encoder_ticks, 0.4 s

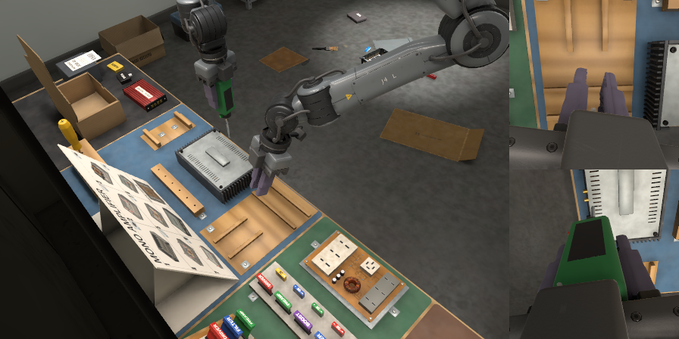R joints -19 12 -39 115 -38 -93 -16, 186 -33 216, 0 2 -100, 100 7 0, 46. L joints -19 39 -38 108 -4 -52 45, 276 208 133, 34 -7 -94, -20 -98 0, 17. Torso joints 767. Base. Camera 645 677 868, -40 -53 -75, -74 66 -7
1834,2183,1606,3357,1613,985,1867,46,1827,2494,1616,3276,2005,1460,2556,17,767,0,0,2048

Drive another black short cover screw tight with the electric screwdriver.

1729,2204,1760,3430,1598,1023,1769,37,1828,2494,1616,3275,2005,1459,2555,17,767,0,0,2048
